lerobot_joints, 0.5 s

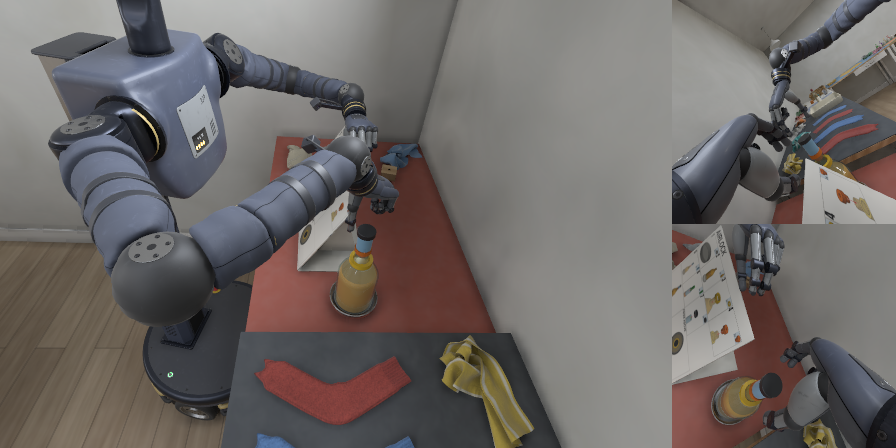R joints 98 46 -94 111 90 -53 10, 504 -77 1079, 0 0 -100, 54 84 0, 74, tips 15 2 124, 24 91 126, 7 91 126, -10 40 66, -22 39 59. L joints 35 61 -37 120 118 -37 -48, 458 105 1086, 19 -61 -77, -23 73 -64, 42, tips 15 -18 124, 23 -75 126, 6 -75 125, -10 -40 66, -21 -39 59. Torso joints 739. Base. Camera 497 -637 1572, -7 72 -69, 98 17 8
{"right_j1.pos": 98.4, "right_j2.pos": 45.7, "right_j3.pos": -94.1, "right_j4.pos": 111.2, "right_j5.pos": 90.3, "right_j6.pos": -53.0, "right_j7.pos": 9.8, "right_grip.pos": 77, "right_thumb_x.pos": 14.8, "right_thumb_y.pos": 2.1, "right_thumb_z.pos": 124.0, "right_index_x.pos": 24.3, "right_index_y.pos": 90.9, "right_index_z.pos": 125.6, "right_middle_x.pos": 6.7, "right_middle_y.pos": 90.7, "right_middle_z.pos": 125.5, "right_ring_x.pos": -9.6, "right_ring_y.pos": 40.3, "right_ring_z.pos": 65.9, "right_little_x.pos": -21.5, "right_little_y.pos": 39.0, "right_little_z.pos": 59.5, "left_j1.pos": 35.1, "left_j2.pos": 60.8, "left_j3.pos": -37.5, "left_j4.pos": 119.7, "left_j5.pos": 117.7, "left_j6.pos": -37.3, "left_j7.pos": -47.8, "left_grip.pos": 44, "left_thumb_x.pos": 14.9, "left_thumb_y.pos": -18.0, "left_thumb_z.pos": 124.4, "left_index_x.pos": 23.4, "left_index_y.pos": -75.2, "left_index_z.pos": 125.9, "left_middle_x.pos": 6.1, "left_middle_y.pos": -74.9, "left_middle_z.pos": 125.3, "left_ring_x.pos": -9.7, "left_ring_y.pos": -40.0, "left_ring_z.pos": 66.1, "left_little_x.pos": -21.0, "left_little_y.pos": -38.7, "left_little_z.pos": 59.3, "t1.pos": 739.3, "forward.pos": 0.0, "left.pos": 0.0, "turn_left.pos": 0.0}

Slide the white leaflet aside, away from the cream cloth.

{"right_j1.pos": 103.1, "right_j2.pos": 51.5, "right_j3.pos": -93.5, "right_j4.pos": 118.8, "right_j5.pos": 93.4, "right_j6.pos": -55.6, "right_j7.pos": 11.8, "right_grip.pos": 77, "right_thumb_x.pos": 15.4, "right_thumb_y.pos": 2.4, "right_thumb_z.pos": 124.0, "right_index_x.pos": 24.2, "right_index_y.pos": 91.1, "right_index_z.pos": 125.6, "right_middle_x.pos": 6.7, "right_middle_y.pos": 90.7, "right_middle_z.pos": 125.5, "right_ring_x.pos": -9.6, "right_ring_y.pos": 40.3, "right_ring_z.pos": 66.0, "right_little_x.pos": -21.3, "right_little_y.pos": 39.1, "right_little_z.pos": 59.5, "left_j1.pos": 35.3, "left_j2.pos": 60.8, "left_j3.pos": -37.6, "left_j4.pos": 119.8, "left_j5.pos": 117.6, "left_j6.pos": -37.2, "left_j7.pos": -47.4, "left_grip.pos": 44, "left_thumb_x.pos": 15.5, "left_thumb_y.pos": -18.2, "left_thumb_z.pos": 124.5, "left_index_x.pos": 23.4, "left_index_y.pos": -75.3, "left_index_z.pos": 125.9, "left_middle_x.pos": 6.1, "left_middle_y.pos": -75.4, "left_middle_z.pos": 125.2, "left_ring_x.pos": -9.8, "left_ring_y.pos": -40.8, "left_ring_z.pos": 65.4, "left_little_x.pos": -20.7, "left_little_y.pos": -38.7, "left_little_z.pos": 59.4, "t1.pos": 738.2, "forward.pos": 0.0, "left.pos": 0.0, "turn_left.pos": 0.0}
